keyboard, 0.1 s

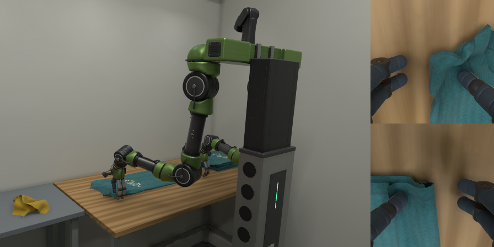R 133 624 1917, 0 100 0, 75 0 -66, 56, tips 0 -37 146, 12 36 146, -12 36 147. L -312 621 1500, 0 100 1, -57 -1 82, 57, tips 0 38 145, 12 -36 147, -12 -36 147. Base. Camera 1449, 1 16 99, 100 -5 0

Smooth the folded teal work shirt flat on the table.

R> d1 s1 q1 L> d1 s1 x1
